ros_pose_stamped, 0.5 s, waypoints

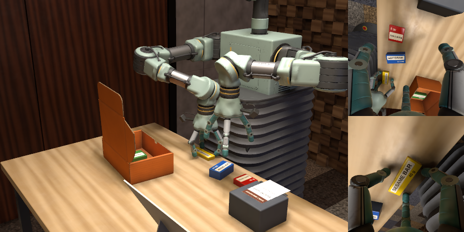R 324 34 20, 2 -1 -100, -100 0 -2, 76, tips 0 -46 147, 40 23 146, -40 23 147. L 410 242 149, 0 0 -100, 74 67 0, 142, tips 0 82 146, 71 -41 147, -71 -41 147. Base. Camera 1233 1084 657, -56 -76 -34, -80 59 -1
right_pose: {position: {x: 0.3241, y: 0.0340, z: 0.0195}, orientation: {x: -0.708, y: 0.706, z: -0.008, w: 0.003}}
right_gripper: {position: 0.0757}
right_thumb: {thumb_x: 0.0000, thumb_y: -0.0460, thumb_z: 0.1466}
right_index: {index_x: 0.0395, index_y: 0.0229, index_z: 0.1464}
right_middle: {middle_x: -0.0398, middle_y: 0.0226, middle_z: 0.1469}
left_pose: {position: {x: 0.4097, y: 0.2425, z: 0.1494}, orientation: {x: 0.408, y: 0.913, z: 0.001, w: 0.002}}
left_gripper: {position: 0.1421}
left_thumb: {thumb_x: 0.0000, thumb_y: 0.0825, thumb_z: 0.1465}
left_index: {index_x: 0.0709, index_y: -0.0410, index_z: 0.1466}
left_middle: {middle_x: -0.0709, middle_y: -0.0406, middle_z: 0.1466}
base: {forward: 0.0000, left: 0.0000, turn_left: 0.000}

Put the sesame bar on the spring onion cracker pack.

right_pose: {position: {x: 0.3245, y: 0.0341, z: 0.0159}, orientation: {x: -0.708, y: 0.706, z: -0.008, w: 0.004}}
right_gripper: {position: 0.0708}
right_thumb: {thumb_x: 0.0000, thumb_y: -0.0420, thumb_z: 0.1466}
right_index: {index_x: 0.0355, index_y: 0.0209, index_z: 0.1464}
right_middle: {middle_x: -0.0358, middle_y: 0.0206, middle_z: 0.1469}
left_pose: {position: {x: 0.4098, y: 0.2424, z: 0.1494}, orientation: {x: 0.408, y: 0.913, z: 0.001, w: 0.002}}
left_thumb: {thumb_x: 0.0000, thumb_y: 0.0820, thumb_z: 0.1463}
left_index: {index_x: 0.0710, index_y: -0.0412, index_z: 0.1465}
left_middle: {middle_x: -0.0713, middle_y: -0.0406, middle_z: 0.1465}
base: {forward: -0.0001, left: 0.0001, turn_left: 0.000}
